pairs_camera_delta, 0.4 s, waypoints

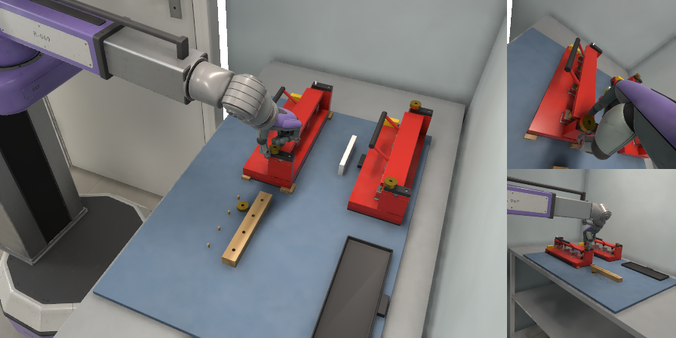R 48 -50 1050, 1 72 69, 66 -52 54, 17, tips 15 22 122, 15 72 123, 6 36 86, -8 31 78, -18 32 70. Base. Camera 820, 0 -72 -69

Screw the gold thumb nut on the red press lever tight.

position x=+0 y=+0 z=+0 rotation rx=+0.1 ry=-0.1 rz=+0.9 grip=-11 thumb thumb_x=+0 thumb_y=+6 thumb_z=+0 index index_x=+0 index_y=-9 index_z=-1 middle middle_x=+0 middle_y=+0 middle_z=+0 ring ring_x=+0 ring_y=+0 ring_z=-1 little little_x=+0 little_y=+0 little_z=+0
